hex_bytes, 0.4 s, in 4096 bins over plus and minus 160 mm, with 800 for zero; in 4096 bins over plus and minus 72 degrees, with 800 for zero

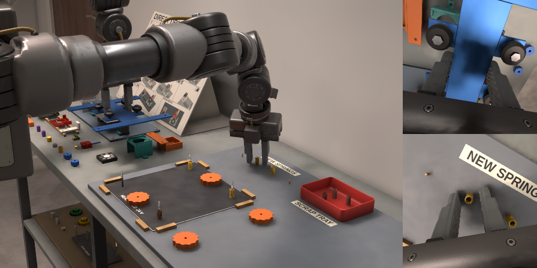R 127 564 1322, 9 96 28, 95 0 -30, 26. L -206 482 1420, 0 100 0, -85 0 -52, 44. Camera 1456, 0 36 93, 100 1 0

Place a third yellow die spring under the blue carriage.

7FE7FF810800800800F0A800800800800800800B1B
